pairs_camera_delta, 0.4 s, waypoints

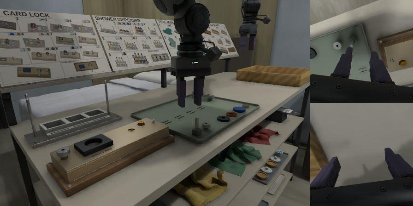R 495 -293 1074, 3 96 29, -73 22 -65, 94. L 96 -5 556, 3 96 29, -96 10 -24, 38. Base. Camera 271, -3 -96 -29

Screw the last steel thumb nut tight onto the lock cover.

R: position x=+0 y=+0 z=+0 | L: position x=+57 y=+5 z=+38 rotation rx=-0.8 ry=-25.0 rz=-7.8 | base forward=+0 left=+0 turn_left=+0.0
